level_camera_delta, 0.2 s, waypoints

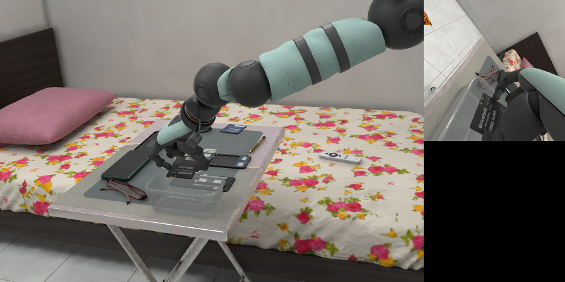R -84 425 901, 15 94 30, -90 0 44, 32, tips 16 14 111, 24 78 112, 5 44 66, -12 42 58, -28 40 53. Base. Camera 521, -2 38 93, 100 6 0

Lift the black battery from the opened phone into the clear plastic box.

R498500496500497500485t501504499i500496499m500500500r500500500l500499500 B500500500
